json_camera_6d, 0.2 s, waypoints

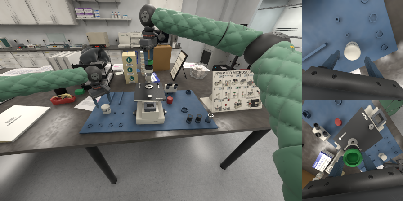R -14 -241 615, -1 76 65, -46 57 -68, 53. L -323 18 689, 0 80 60, -67 45 -60, 76. Base. Head -1 36. Camera 1420, 0 -80 -60
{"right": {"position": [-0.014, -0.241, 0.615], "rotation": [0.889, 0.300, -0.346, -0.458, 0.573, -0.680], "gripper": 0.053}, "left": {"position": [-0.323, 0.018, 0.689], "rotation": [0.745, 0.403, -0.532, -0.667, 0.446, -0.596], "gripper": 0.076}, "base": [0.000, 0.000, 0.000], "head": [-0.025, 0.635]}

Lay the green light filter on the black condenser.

{"right": {"position": [-0.014, -0.236, 0.619], "rotation": [0.889, 0.299, -0.347, -0.458, 0.573, -0.680], "gripper": 0.043}, "left": {"position": [-0.324, 0.018, 0.689], "rotation": [0.745, 0.403, -0.532, -0.667, 0.446, -0.596], "gripper": 0.076}, "base": [0.000, 0.000, 0.000], "head": [-0.026, 0.635]}
